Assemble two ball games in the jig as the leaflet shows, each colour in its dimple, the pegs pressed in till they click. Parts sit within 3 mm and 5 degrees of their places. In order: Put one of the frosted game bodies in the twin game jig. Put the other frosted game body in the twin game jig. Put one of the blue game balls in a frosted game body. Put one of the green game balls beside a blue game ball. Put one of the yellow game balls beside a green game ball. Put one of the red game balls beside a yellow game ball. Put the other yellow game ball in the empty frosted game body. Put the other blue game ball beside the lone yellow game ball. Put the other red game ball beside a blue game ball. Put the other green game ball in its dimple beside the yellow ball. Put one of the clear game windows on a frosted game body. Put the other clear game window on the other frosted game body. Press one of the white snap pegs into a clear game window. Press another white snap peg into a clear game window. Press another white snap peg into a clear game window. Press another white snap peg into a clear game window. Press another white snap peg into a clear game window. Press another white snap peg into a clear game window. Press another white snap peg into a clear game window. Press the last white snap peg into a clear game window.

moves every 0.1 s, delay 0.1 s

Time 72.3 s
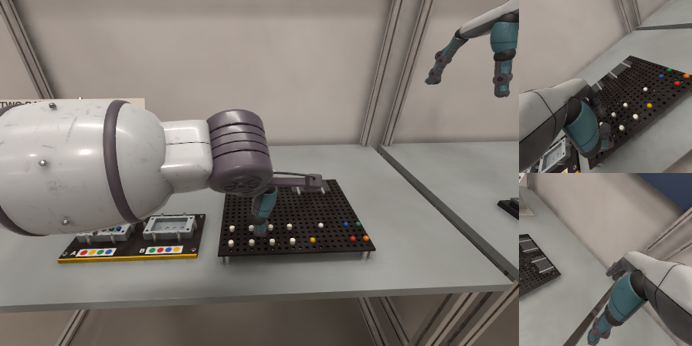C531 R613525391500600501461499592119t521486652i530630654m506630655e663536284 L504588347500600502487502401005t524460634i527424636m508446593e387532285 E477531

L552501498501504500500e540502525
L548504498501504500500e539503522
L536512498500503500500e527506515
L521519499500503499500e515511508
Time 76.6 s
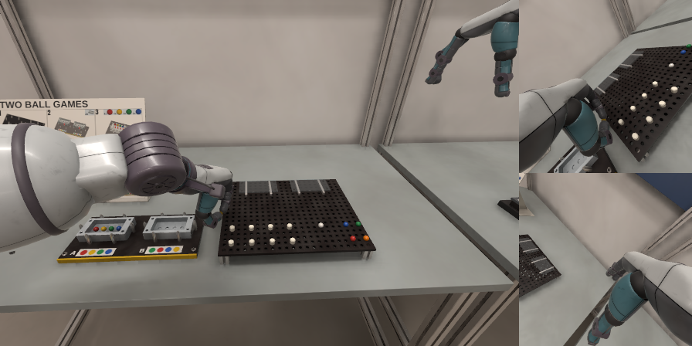C531 R613525391500600501461499592119t521486652i530630654m506630655e663536284 L474592358503600509469509405000t524456633i527429635m509445581e366538266 E477531

L451502510502504499500e479504470
L462508507502504499500e484507476
L474511505502503499500
L487516502
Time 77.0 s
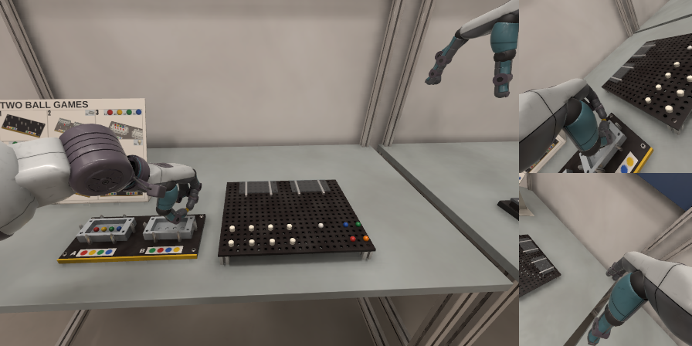C531 R613525391500600501461499592119t521486652i530630654m506630655e663536284 L455594362505599511464513408000t524455633i527429635m509445581e357540253 E477531

L495514502
L501511501
L501506500
hold
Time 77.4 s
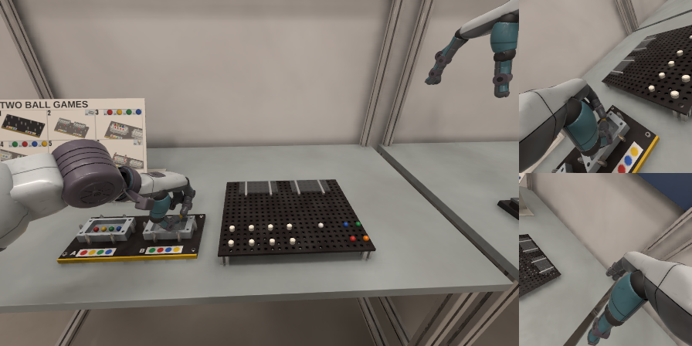C531 R613525391500600501461499592119t521486652i530630654m506630655e663536284 L452599363506599512463513408000t524455633i527429635m509445581e356543251 E477531

hold
hold
L501502500501501501500
L501504500
